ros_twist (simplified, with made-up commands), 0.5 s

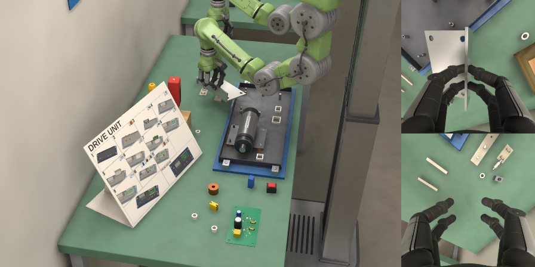R 474 -342 168, 0 1 -100, 79 61 0, 51, tips 19 -34 147, 18 33 146, -18 33 146, -18 -33 146. L 439 -39 122, -7 -10 -99, 63 77 -12, 0, tips 18 5 144, 18 -9 146, -18 -9 146, -18 5 144. Base. Camera 106 1711 1246, 17 -78 -61, -98 -20 -2

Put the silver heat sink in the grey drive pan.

right_twist: {linear: {x: 0.000, y: 0.000, z: 0.000}, angular: {x: 0.00, y: 0.00, z: 0.00}}
right_gripper: {position: 0.051}
right_thumb: {thumb_x: 0.000, thumb_y: 0.000, thumb_z: 0.000}
right_index: {index_x: 0.000, index_y: 0.000, index_z: 0.000}
right_middle: {middle_x: 0.000, middle_y: 0.000, middle_z: 0.000}
right_ring: {ring_x: 0.000, ring_y: 0.000, ring_z: 0.000}
left_twist: {linear: {x: -0.128, y: -0.069, z: -0.003}, angular: {x: -0.02, y: 0.03, z: -0.95}}
left_gripper: {position: 0.000}
left_thumb: {thumb_x: 0.000, thumb_y: 0.000, thumb_z: 0.000}
left_index: {index_x: 0.000, index_y: 0.000, index_z: -0.002}
left_middle: {middle_x: 0.000, middle_y: 0.000, middle_z: -0.002}
left_ring: {ring_x: 0.000, ring_y: 0.002, ring_z: 0.002}
cmd_vel: {linear: {x: 0.000, y: 0.000}, angular: {z: 0.000}}
